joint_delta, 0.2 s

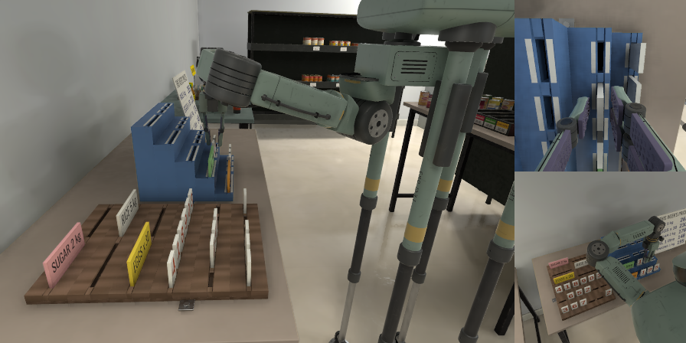R joints -27 107 83 111 72 90 5, 612 -230 88, 0 0 -100, -100 0 0, 24. Torso joints 597. Base. Camera 540 790 400, -6 -92 -38, -100 6 3

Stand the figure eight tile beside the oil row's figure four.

hold
